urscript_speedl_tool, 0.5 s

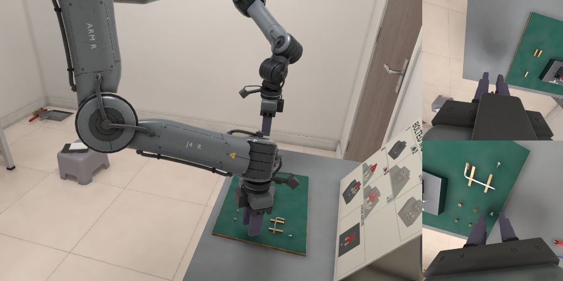R 119 582 606, 0 100 0, 29 0 -96, 30. L 204 507 985, 0 100 0, -22 0 -98, 20. Base. Camera 629, 2 49 87, 100 -3 0

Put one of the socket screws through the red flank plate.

speedl(in_tool([0.001, -0.002, 0.003, -0.01, 0.00, -0.14]), a=5) # right
rq_move(174) # right
speedl(in_tool([0.000, 0.000, 0.000, 0.00, 0.00, 0.00]), a=5) # left
rq_move(202) # left
set_base([0.000, 0.000, 0.000])
